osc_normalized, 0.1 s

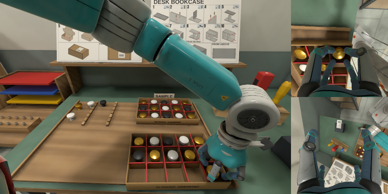R 496 -43 569, 24 -34 -91, 4 94 -34, 126, tips 0 -73 123, 72 0 123, 0 72 123, -72 0 123. L 407 7 55, 0 -1 -100, -13 -99 1, 34, tips 0 24 123, 24 0 123, 0 -24 123, -25 0 123. Base. Head 37 32. Camera 148 54 405, 68 51 -53, 60 -80 0

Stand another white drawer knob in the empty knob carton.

[0.000, 0.000, 0.000, 0.000, 0.000, 0.000, -1.00, 0.000, 0.000, 0.000, 0.000, 0.000, 0.000, 0.000, 0.000, 0.000, 0.000, 0.000, 0.000, -0.002, 0.036, 0.035, 0.000, 0.000, 0.000, 0.45, 0.000, 0.000, 0.000, 0.000, 0.000, 0.000, 0.000, 0.000, 0.000, 0.000, 0.000, 0.000, 0.000, 0.000, 0.000, 0.000, 0.000]
